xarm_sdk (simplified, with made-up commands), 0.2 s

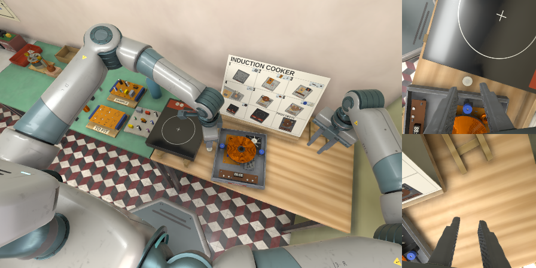R 608 -491 127, -1 1 -100, -45 -89 0, 33. L 490 -105 104, 5 3 -100, 86 50 6, 39. Base. Camera 146 -251 828, 43 22 -87, 40 -92 -3
right.set_servo_cartesian([607.7, -490.5, 127.3, -180.0, 0.7, -26.7])
right.set_gripper_position(218)
left.set_servo_cartesian([490.5, -105.1, 103.8, 176.4, 0.0, 120.3])
left.set_gripper_position(259)
base.move(0.0, 0.0, 0.0)

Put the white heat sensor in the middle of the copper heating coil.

right.set_servo_cartesian([610.0, -497.3, 128.9, -180.2, 0.4, -26.7])
left.set_servo_cartesian([492.4, -109.7, 54.7, 175.9, 0.0, 113.8])
